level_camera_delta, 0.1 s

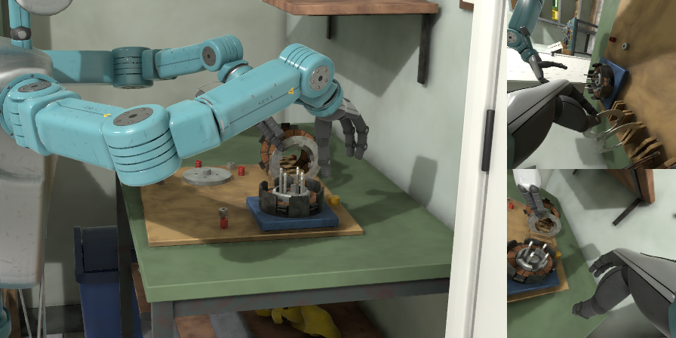R 152 404 1381, 11 99 13, 60 -17 78, 70, tips 15 4 124, 21 89 125, 4 89 125. L 57 444 1625, 57 81 11, -19 0 98, 0, tips 15 -40 124, 17 -52 126, 7 -44 69. Base. Camera 561, 0 29 96, 100 -1 0

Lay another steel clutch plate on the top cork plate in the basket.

R500500500500500500501t500499500i500500500m500500500 L500482499503503498500t501490496i502511496m500500498 B500500500
